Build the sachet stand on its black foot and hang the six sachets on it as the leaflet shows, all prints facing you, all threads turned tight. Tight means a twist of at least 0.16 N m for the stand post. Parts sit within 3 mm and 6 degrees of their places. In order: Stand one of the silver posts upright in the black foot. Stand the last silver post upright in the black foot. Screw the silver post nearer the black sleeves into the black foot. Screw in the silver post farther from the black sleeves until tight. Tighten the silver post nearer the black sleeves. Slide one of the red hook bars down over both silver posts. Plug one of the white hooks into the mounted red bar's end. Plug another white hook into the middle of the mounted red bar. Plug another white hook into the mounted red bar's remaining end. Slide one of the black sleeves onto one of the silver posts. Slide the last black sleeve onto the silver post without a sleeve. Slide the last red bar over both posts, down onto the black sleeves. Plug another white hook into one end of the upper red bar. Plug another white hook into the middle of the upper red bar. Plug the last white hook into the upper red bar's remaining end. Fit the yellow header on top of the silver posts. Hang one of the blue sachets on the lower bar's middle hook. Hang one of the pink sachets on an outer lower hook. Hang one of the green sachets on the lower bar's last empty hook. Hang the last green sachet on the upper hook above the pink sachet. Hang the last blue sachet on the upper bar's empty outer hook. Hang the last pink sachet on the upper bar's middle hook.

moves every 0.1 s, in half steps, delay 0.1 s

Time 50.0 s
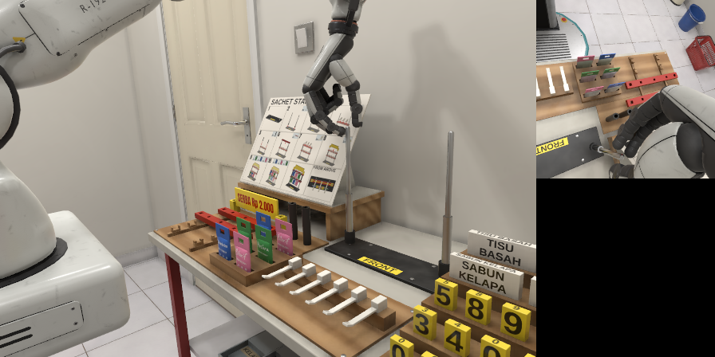C513 R545524465541590489412543523019t521546677i534586678m509587678r486557594l470555584e473454400

R500518498
R500508498
hold
R498498496
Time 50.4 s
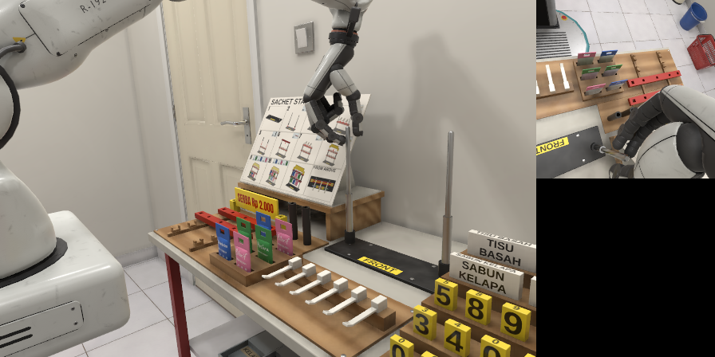C513 R545528465541590489412543522019t521546677i534586678m509587678r486557594l470555584e473454400

hold
hold
Rt500504500i500497500m500497500
Rt500506500i500494500m500495500
Rt500506500i500494500m500495500
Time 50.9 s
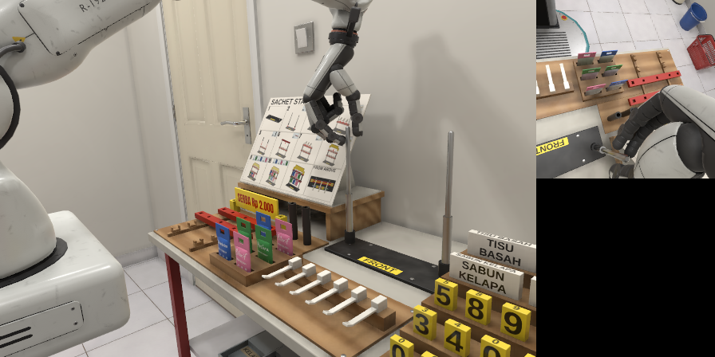C513 R545528465541590489412543522017t521547677i534586678m509586678r486557594l470555584e473453400

Rt500506500i500494500m500495500
Rt500506500i500494500m500495500
Rt500501500i500494500m500495500
Rt500503498i499498499m500499499
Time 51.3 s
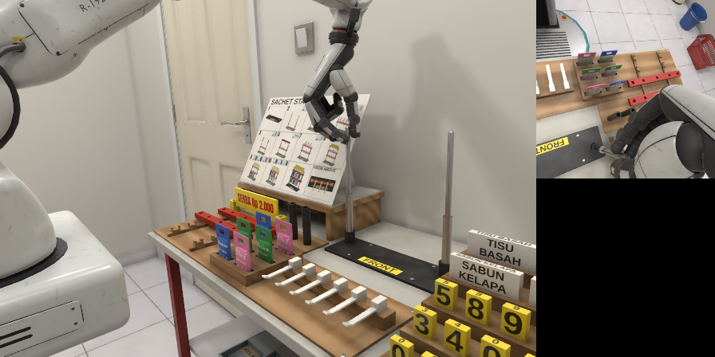C513 R545528465541590489412543523004t521553678i534578679m509579678r486557594l470555584e473453400

Rt502515495i498495497m500495497r500500498l500500498
Rt503527490i497490495m499490494r500500496l501500496
Rt504534486i497486494m499486493r500500496
R496496500500504500500r500500496l501501496
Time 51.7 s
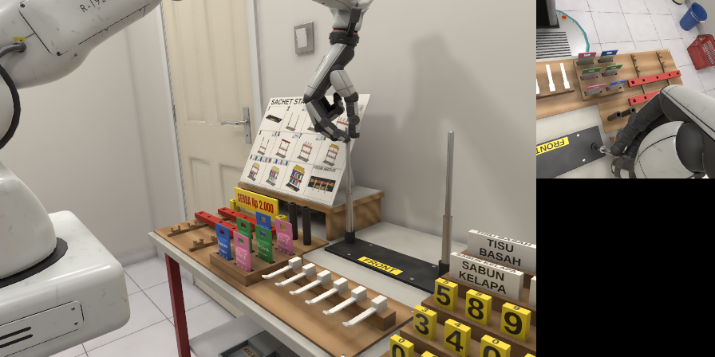C513 R546528465541590489412543522000t521556676i533574677m509576677r486557591l470555582e473454400

R492498502500524500500r500500496l501501496
R490498504500548500500r500501496
R492498506500570500500r500501496l500501497
R494496508502586500500r500501496l500501497
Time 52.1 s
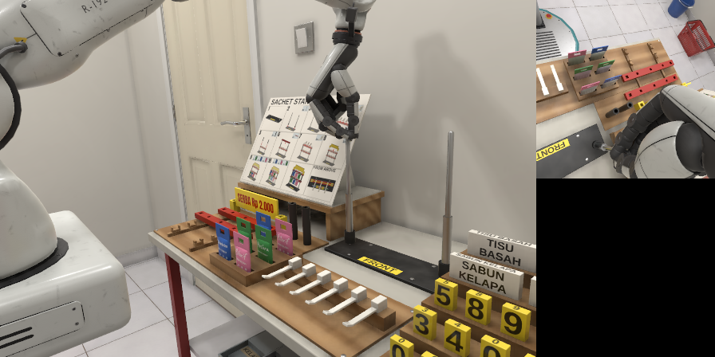C513 R547528464539590481418543537000t521561675i533568675m508569673r486557586l470557577e474454400

R496496510502592500500r500501496l500501497
R498496510502594498500l500501497
R500496510502592498500r499502498
R502496510504592498500r499502498l500501499
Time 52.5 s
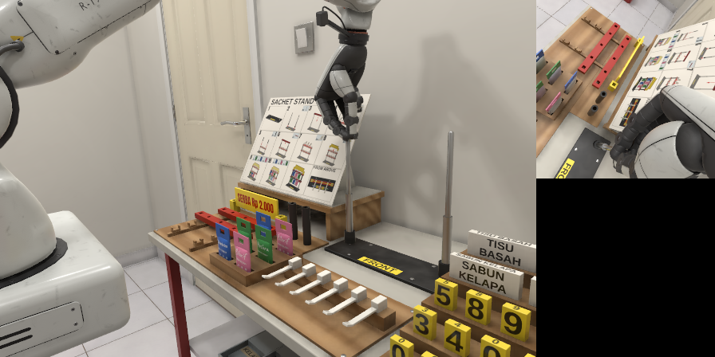C513 R546528464519590460459544580000t522561675i533569675m508569673r486558581l470558573e474452398

R504496508504590496500
R504496508502590496500r500502499
R506496508502590496500
R508496506502590496500
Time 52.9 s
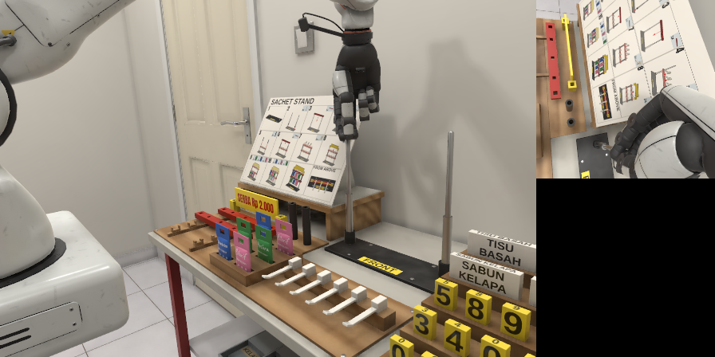C513 R545528464490590457519544588000t521561675i533569675m508568673r486560580l469559572e471447395

R510496504502588496500
R512496502500588496500
R512496500498590496500
R512496498498590496500
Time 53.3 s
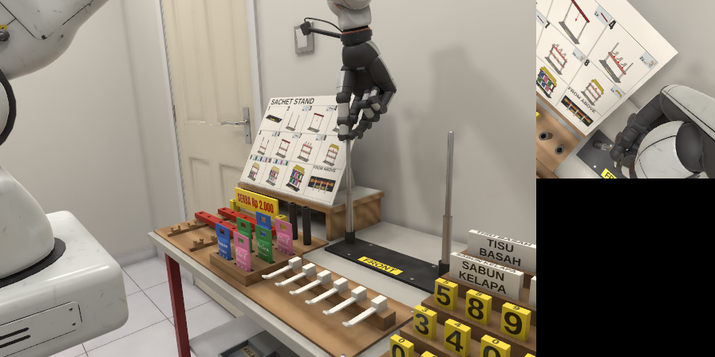C513 R544528464466590473570543557000t521561675i533568675m508568673r486561580l469559572e468442392

R512496496498592496500
R510496494498594498500
R510496492498594498500
R510496488498600498500
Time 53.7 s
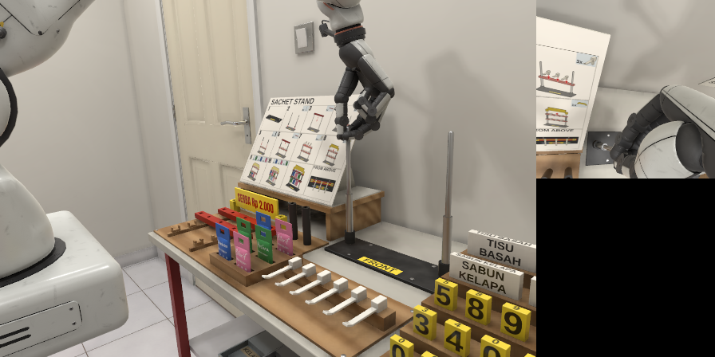C513 R544528465458591501591542499000t521561675i533569675m508568673r486561580l469559572e465439392

R507496486498606500500
R505496486496608500500
R501496484496610500500
R499496484498612500500
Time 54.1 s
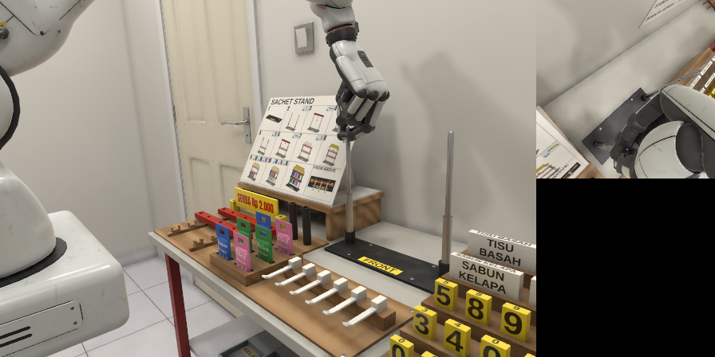C513 R545528466471591531564542436000t521561675i533569675m508568673r486561580l469559572e464439394

R497496484498612502500
R493496484498612504500
R491496486498612502500
R490496488500612502500
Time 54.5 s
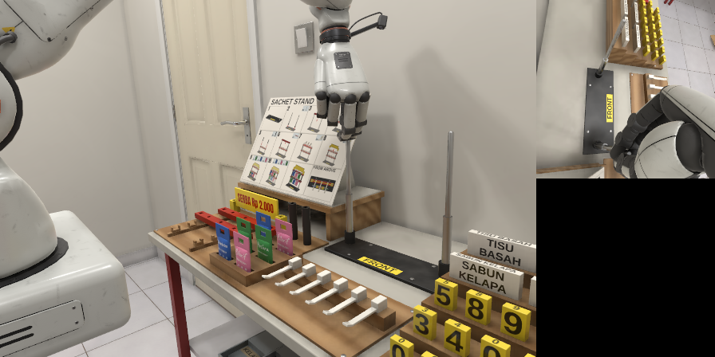C513 R545528466504590542495543410000t521561675i533569675m508569673r486561580l469559572e466443397

R490496490500608502500
R488496490502594504500
R488496492502570504500
R490496490502542502500
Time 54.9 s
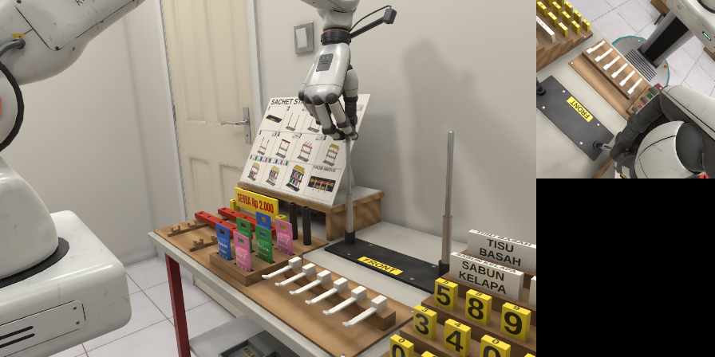C513 R546528466534590527433543440000t521561675i533569675m508568673r486561580l469559572e469449400

R490496490
hold
hold
Rt504526489m500497498
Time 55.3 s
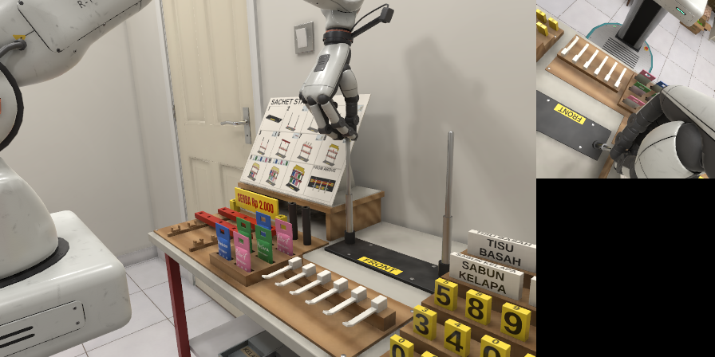C513 R546528465538590521423543454000t520561675i533568675m508568673r486561580l469559572e470451400

Rt503514494i499501500m500503501r500499502l501499502
Rt502496500i501511502m501513504r500497509l501498505
Rt501486501i502513502m501515504r500497512l501497510
Rt501486502i502514503m501518505r500498509l501498509
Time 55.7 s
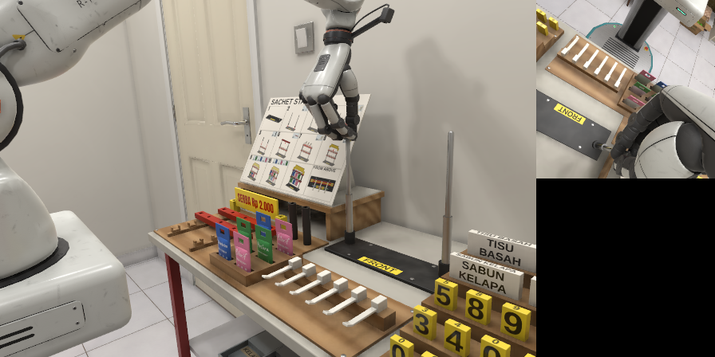C513 R546528465538590521423543454000t521557675i533572675m508572673r486559586l470557576e470451400

Rt500488502i501516503m501517505r500498504l500499505
Rt500496501i500508502m500506502r500499502l500500503
Rt500501500i500502500m500499500
R500498498500494500500m500497499
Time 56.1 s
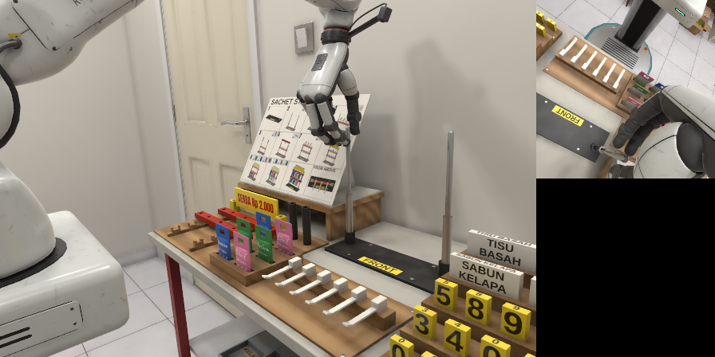C513 R545528465537590521422543454024t521544677i534589679m509589679r486557593l470556584e470450400

R500498496500472500500
R502498494500446500500
R506498492500420500500
R508496492500402500500
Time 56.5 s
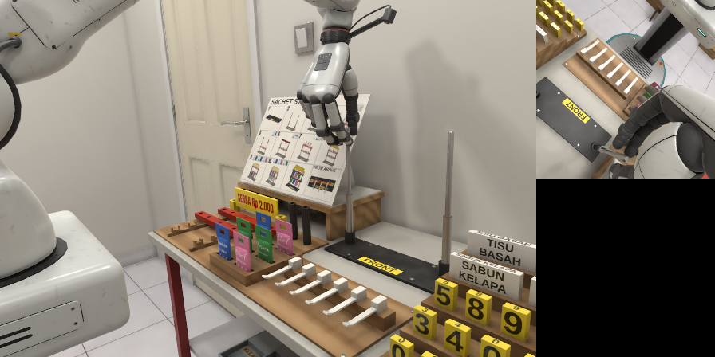C513 R545528465530590531439543434019t521547677i534587678m509587678r486557593l470556585e469448399

R508498492498392500500
R510498496498388500500
R508498498498390500500
R510496500500390498500
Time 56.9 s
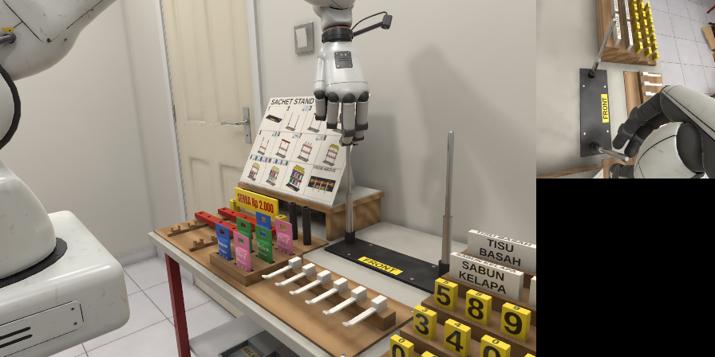C513 R546528465497591542506542410019t521547677i534587678m509587678r486557593l470556585e466444397

R508498502500388498500
R508498504500390498500
R506498506502394498500
R504496508502396498500
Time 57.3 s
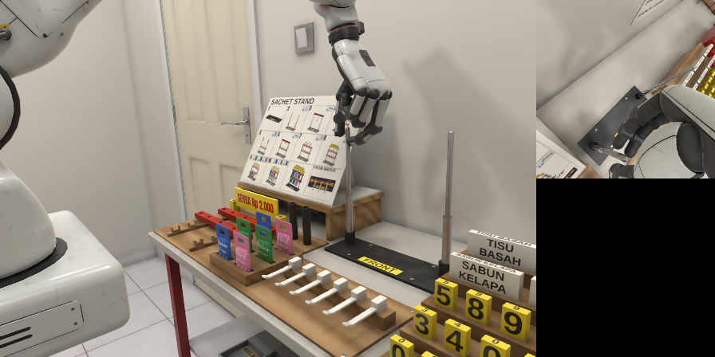C513 R546528465466591525572542444019t521547677i534587678m509587678r486557593l470556585e465441394

R502496508502398498500
R500496508504400498500
R498496506504406498500
R498496506504410498500
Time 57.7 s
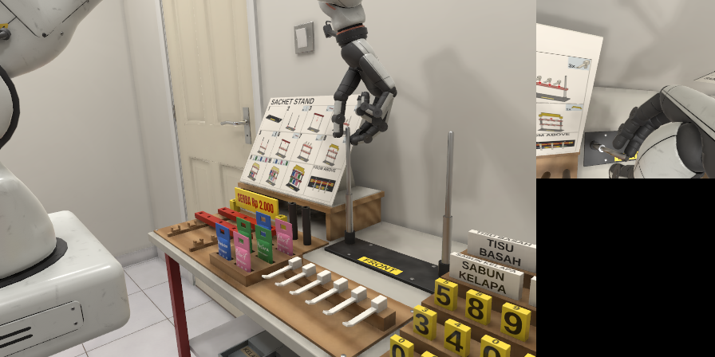C513 R546528465458591494590542510019t521547677i534587678m509587678r486557593l470556585e466440393

R496498506502412500500
R496498506502412500500
R494498506504412502500
R492498504504414502500
